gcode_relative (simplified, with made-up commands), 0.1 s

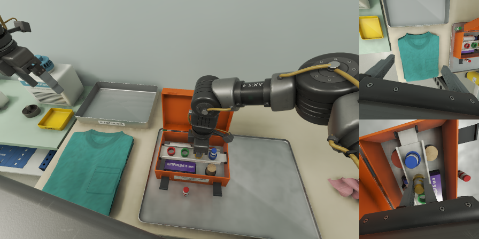R 465 54 100, 0 -1 -100, -98 -19 0, 21. L 394 531 352, 14 -13 -98, -11 -99 12, 110. Base. Camera 123 24 688, 61 19 -77, 30 -95 0

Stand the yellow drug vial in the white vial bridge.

T1 G91 G1 X0.0 Y0.0 Z0.0 A0.0 B0.0 C0.0 S18.0
T2 G91 G1 X-5.9 Y-1.6 Z-6.8 A-1.8 B-1.4 C-1.8 S110.0
